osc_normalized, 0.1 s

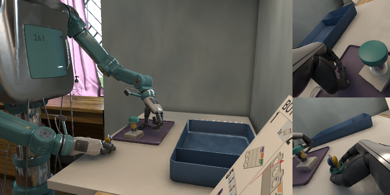R 385 -33 11, 19 89 -41, 98 -20 2, 21, tips 16 21 124, 15 69 125, 7 44 67. L 499 152 32, -6 -12 -99, -87 49 -1, 7, tips 17 -31 106, 18 -62 107, 6 -43 70. Base. Camera 754 -732 326, -30 94 -17, 95 30 0

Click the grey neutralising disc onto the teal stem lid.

[0.000, 0.000, 0.000, 0.000, 0.000, 0.000, 0.88, 0.000, 0.000, 0.000, 0.000, 0.000, 0.000, 0.000, 0.000, 0.000, -0.039, -0.062, 0.116, 0.000, -0.001, 0.036, 1.00, 0.000, 0.030, 0.014, -0.007, -0.019, 0.014, 0.000, 0.000, -0.010, 0.000, 0.000, 0.000]
